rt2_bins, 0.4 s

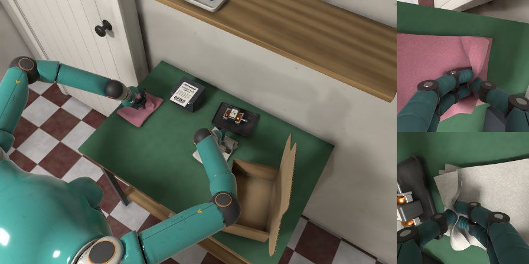R 646 -192 850, 50 -1 -87, -87 -2 -50, 0, tips 0 -17 143, 12 -4 144, -12 -4 144. L 624 211 845, 49 0 -87, 87 3 49, 0, tips 0 18 143, 12 6 143, -12 6 143. Base. Camera 71 -486 2007, 42 29 -86, 58 -82 0

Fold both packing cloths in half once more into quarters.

0 135 128 132 128 128 128 197 128 104 137 128 163 136 128 164 136 135 128 132 128 128 128 200 128 151 137 128 92 137 128 96 137 128 128 128
